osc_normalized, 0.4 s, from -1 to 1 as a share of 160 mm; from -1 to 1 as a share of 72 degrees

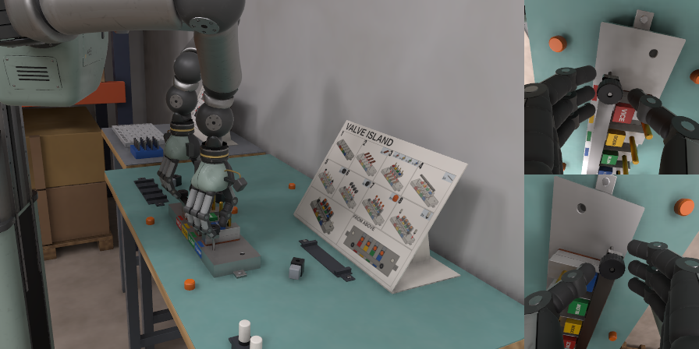R 396 -143 94, 0 0 -100, -74 -68 0, 34, tips 0 -27 145, 23 25 146, 0 25 147, -23 25 147. L 316 74 95, 0 0 -100, 89 45 0, 34, tips 0 26 145, 23 -24 146, 0 -25 147, -23 -25 146. Base. Camera 399 -1098 534, 10 94 -32, 100 -9 4

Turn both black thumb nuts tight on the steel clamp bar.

[-0.004, 0.004, 0.004, 0.003, -0.006, 0.711, 0.46, 0.000, 0.000, 0.000, 0.000, 0.000, 0.000, 0.000, 0.000, 0.000, 0.000, 0.000, 0.000, -0.007, 0.004, -0.001, -0.002, 0.002, 0.705, 0.45, 0.000, 0.000, 0.000, 0.000, 0.000, 0.000, 0.000, 0.000, 0.000, 0.000, 0.000, 0.000, 0.000, 0.000, 0.000]
